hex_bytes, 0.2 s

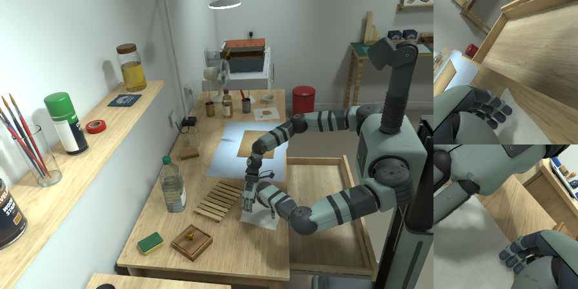R 54 1052 1074, 0 100 0, -41 0 -91, 47, tips 12 9 105, 18 69 106, 4 69 105, -10 70 103. L 154 1054 1026, 1 100 0, -41 0 -91, 48, tips 13 -9 104, 18 -69 105, 4 -70 105, -10 -70 102. Base. Camera 1858, -6 54 84, 99 10 0

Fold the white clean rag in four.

8067FE8348008008006898008008008008008008008008008008008007F880182C800800800676800800800800800800800800800800800800800800800
